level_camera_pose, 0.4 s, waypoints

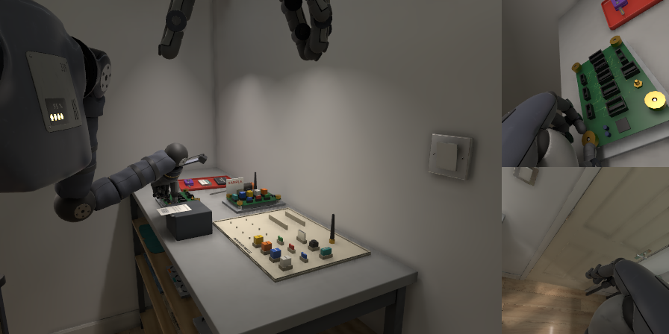R -9 -39 302, 0 100 0, 100 0 6, 96, tips 15 -12 123, 21 106 124, 4 106 125, -13 107 122, -28 104 102. L -280 381 1121, 0 100 0, 60 0 -80, 7, tips 20 -31 107, 18 -61 109, 7 -44 65, -9 -41 58, -21 -41 53. Base. Camera 414, 0 21 98, 100 0 0
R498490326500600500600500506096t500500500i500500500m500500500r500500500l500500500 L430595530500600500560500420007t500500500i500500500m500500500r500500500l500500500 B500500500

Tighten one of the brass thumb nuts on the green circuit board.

L430596531499600500479500402000t500474483i506526482m500499498r499499499l500499499
